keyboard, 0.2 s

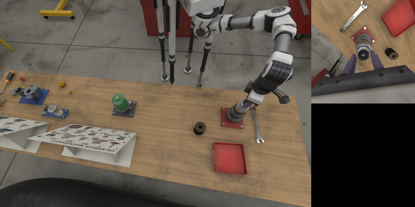R 350 690 310, 0 100 0, -53 0 -84, 41. Base. Camera 1715, -9 90 42, 99 10 0

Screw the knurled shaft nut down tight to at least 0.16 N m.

> q24
